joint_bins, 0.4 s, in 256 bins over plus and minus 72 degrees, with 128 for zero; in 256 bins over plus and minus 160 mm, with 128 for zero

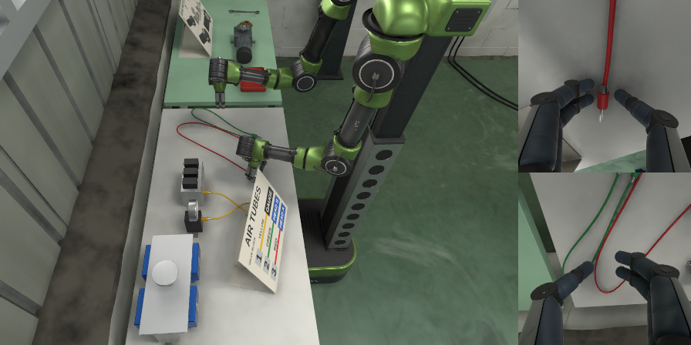R joints -4 6 99 -41 -103 -96, 502 -260 1023, 1 0 -100, -1 100 0, 28, tips 0 -23 146, 12 22 146, -12 22 147. L joints -24 -3 84 34 -94 72, 354 39 868, 1 7 -100, -67 -74 -6, 26, tips 0 21 145, 12 -21 147, -12 -21 147. Torso joints 822. Base. Camera 447 934 2057, -7 -61 -79, -100 6 4

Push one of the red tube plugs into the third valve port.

128 128 128 128 128 128 55 128 128 128 128 128 128 128 128 128 128 128 128 128 128 128 25 128 122 128 128 136 128 128 136 128 128 128 128 128
